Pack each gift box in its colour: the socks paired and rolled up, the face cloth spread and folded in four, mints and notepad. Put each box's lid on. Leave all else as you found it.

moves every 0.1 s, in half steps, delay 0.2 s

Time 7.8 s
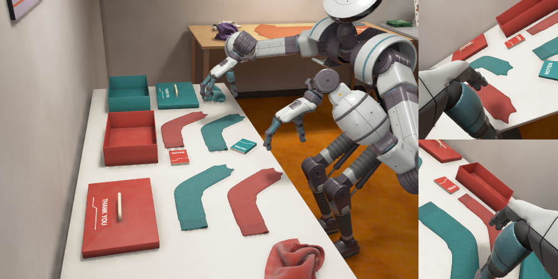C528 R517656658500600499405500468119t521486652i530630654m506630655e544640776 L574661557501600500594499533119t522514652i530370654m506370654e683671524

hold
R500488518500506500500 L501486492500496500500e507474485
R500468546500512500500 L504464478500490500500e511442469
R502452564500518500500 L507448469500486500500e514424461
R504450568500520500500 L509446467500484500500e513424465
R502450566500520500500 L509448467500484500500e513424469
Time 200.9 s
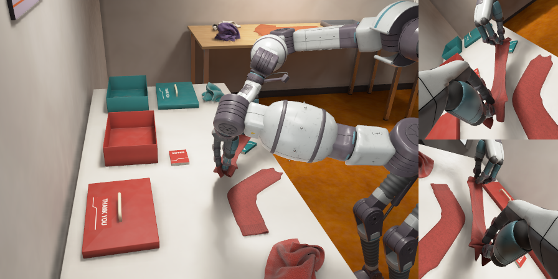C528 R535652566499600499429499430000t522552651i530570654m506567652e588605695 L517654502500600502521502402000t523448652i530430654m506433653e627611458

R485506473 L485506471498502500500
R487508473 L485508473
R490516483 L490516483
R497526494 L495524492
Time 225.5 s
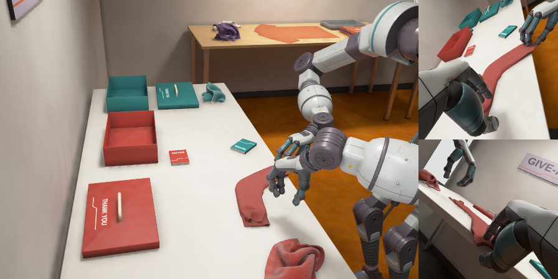C528 R579692568451578462438438453028t521534653i530582654m506583655e627640714 L565671489500600501563500422041t522473653i529411655m506411654e683623423

R500496500498500502500
R494496497
R489498493m500501500
R489498491
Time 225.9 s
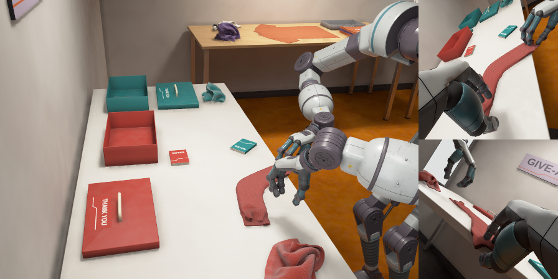C528 R579692568450578462438437453029t521534653i530583654m506582654e628640714 L565671489500600501563500422041t522473653i529411655m506411654e683623423

R489500491e489502491
R489500491e489502491
R489500491e491502491
hold
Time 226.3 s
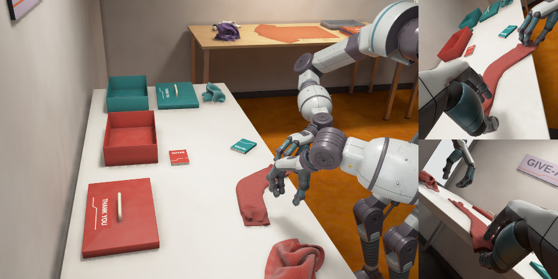C528 R577692567450577462438437453029t521534653i530583654m506583654e627641713 L565671489500600500563500422041t522473653i529411655m506411654e683623423

hold
R500500500
hold
hold
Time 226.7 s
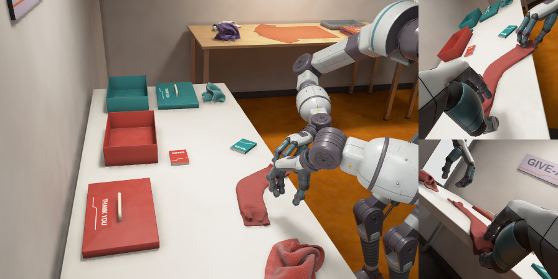C528 R576692566450577462438437453029t521534653i530583654m506583654e625641712 L565671489500600501563500422041t522473653i529411655m506411654e683623423

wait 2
R500498500502500498500t500501500m500499500
R500498500504500496500t500503500i500496500m500496500
R500498500505500493500t500504499i500499500m500499500
R500498500505500493500t500501500
R500496502503500494500t500503500i500498500m500497500
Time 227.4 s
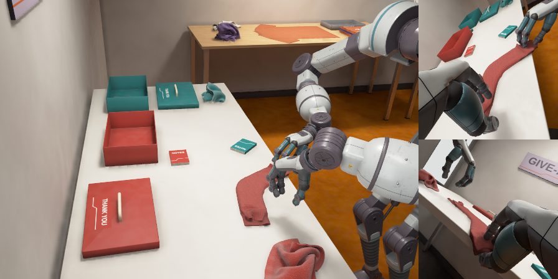C528 R576691566451579462437438452027t521534653i530582654m506582654e625641712 L565671489500600500563500422041t522473653i529411655m506411654e683623423

R500496502503500494500i500496500m500496500
R500496500505500493500t500504500m500496500
R500498500505500493500t500504500i500496500m500495500
R500498500505500493500i500496500
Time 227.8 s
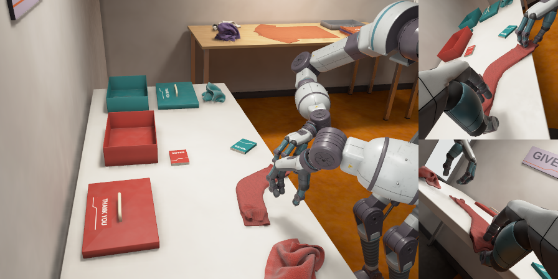C528 R576691566455583465434444450020t522538653i530579654m506578654e622639711 L565671489500600500563500422041t522473653i529411655m506411654e683623423

R500498500506500495500t500501500i500499500m500499500
R500498500503500494500t500505499i500497499m500498499
R500498500503500494500t500502500i500498500m500497500
Rt500501500i500499500m500499500
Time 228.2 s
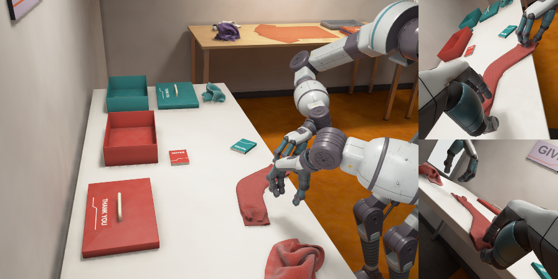C528 R576690566458585468432448448014t522541653i530576654m506575655e621638711 L565671489500600500563500422041t522473653i529411655m506411654e683623423

Rt500505498i500496499m500497499
Rt500501500i500499500m500498499
Rt500499500i500501500m500499500
Rt500501500i500499500m500499500
Rt500498501i500500501
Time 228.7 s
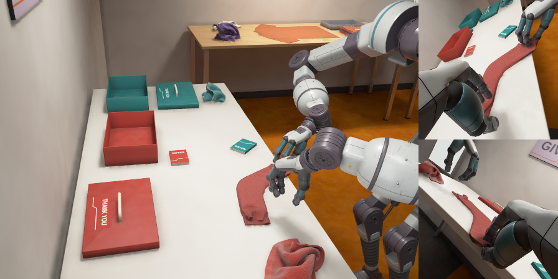C528 R576690566461587470431450447009t522544652i530574654m506574654e620637711 L565671489500600501563500422041t522473653i529411655m506411654e683623423

Rm501500500
Rt500503499i500498499m500498499
Rt500501500i500498500m500499500
Rt500502500i500498500
Rt500506499i500495499m500498500
Rt501512496i500491497m500496498
Rt500499500i500499500m500499500
Rt499500500i500498500m500499500
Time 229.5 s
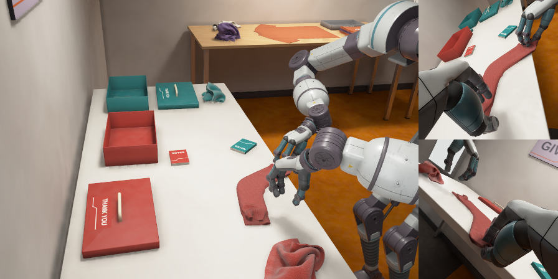C528 R576690566461587470431450447006t522546653i530571655m506573655e620637711 L565671489500600501563500422041t522473653i529411655m506411654e683623423

Rt500505498i500495498m500498499
Rt501512496i500492497m500496498
Rt500499501i500501500m500498500
Rt500499500i499498499m500500501
Rt500505499i499495499m500498500
Rt501511496i500491497m500496498
R500502500t500498501i500501500m500499500
Rt500496501m500496500
hold
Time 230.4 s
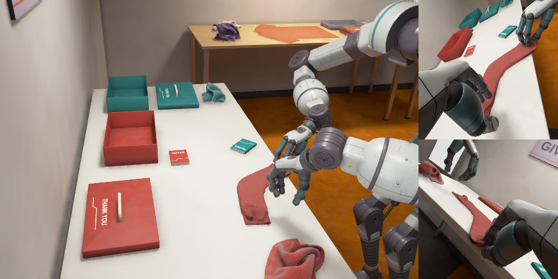C528 R576690566461587470431450447001t522549652i530569654m505571654e620637711 L565671489500600501563500422041t522473653i529411655m506411654e683623423

Ri500501500m500495500
Rt500504499i500499500m500499499
Rt501510497i500495499m501497498
Rt501515495i500492497m501496497
hold
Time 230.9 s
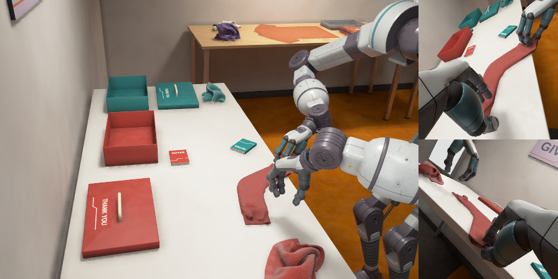C528 R576690566460587470431450447003t522546653i530570654m505570655e620637711 L565671489500600501563500422041t522473653i529411655m506411654e683623423

Rt500498501i500501500m500499500
Rt500503499i500497499m500498499
Rt501508497i500493498m500496498
Rt501512496i500492497m500495498
R496496498505502493500
R491488495512502483500
R489480491518500476500
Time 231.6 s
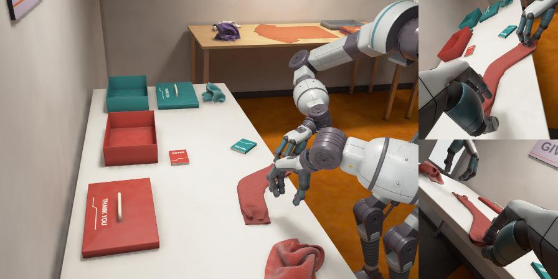C528 R576690566460587470431450447000t522549652i530569654m506569654e620637711 L565671489500600501563500422041t522473653i529411655m506411654e683623423

R487476491520498474500
R487478489520500474500e443470469
R485482487520500474500
R481486488522500472500
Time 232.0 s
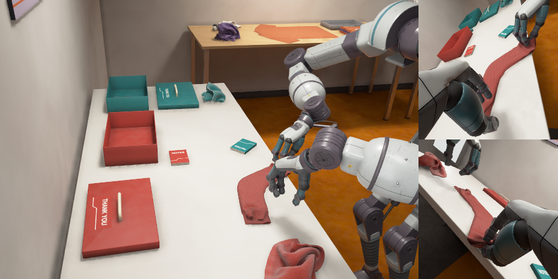C528 R574686565476595482424470442000t522549652i530569654m506567653e608631705 L565671489500600500563500422041t522473653i529411655m506411654e683623423

R481488486522500472500
R481488486522500472500
R481488486522500472500
R481490486522500474500
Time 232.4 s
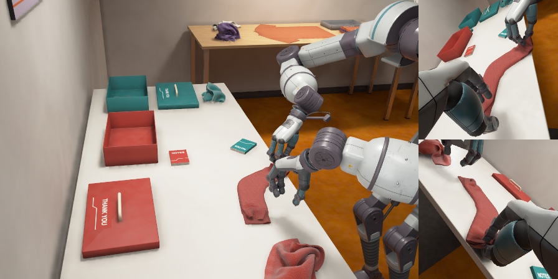C528 R572684563493600495420492440000t522549652i530569654m506567653e600628698 L565671489500600500563500422041t522473653i529411655m506411654e683623423

R481496486520500474500e457486446
R481500486520500474500e459486444
R481500486520500474500
R481500486520500474500
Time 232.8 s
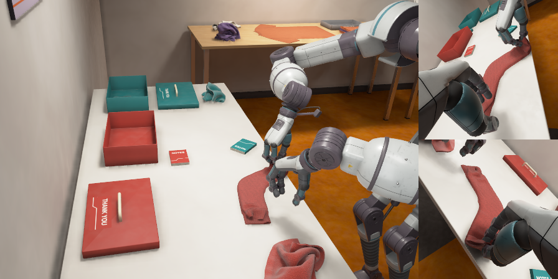C528 R569682560514599510421517441000t522549652i530569654m506567653e590626686 L565671489500600500563500422041t522473653i529411655m506411654e683623423

R481502486520500474500
R483504486518500478500
R485506487514500483500
R487506489511500487500
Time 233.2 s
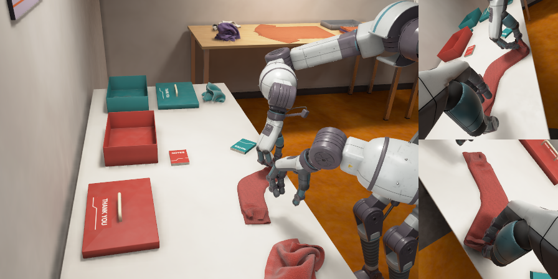C528 R565682558533591524427541445000t522549652i530569654m506567653e583624674 L565671489500600500563500422041t522473653i529411655m506411654e683623423

R487508491511500487500
R487508493511500487500
R489508489511500487500
R491506491507500491500
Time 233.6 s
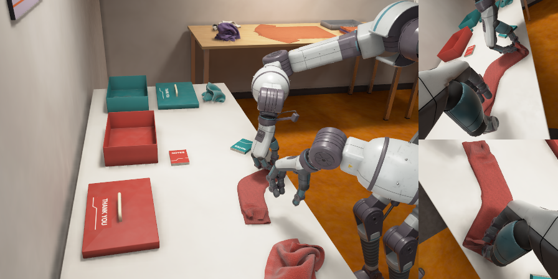C528 R563683556544584533433554449000t522549652i530569654m506567653e579624664 L565671489500600500563500422041t522473653i529411655m506411654e683623423

hold
R498500500
R500500502500500500500
hold
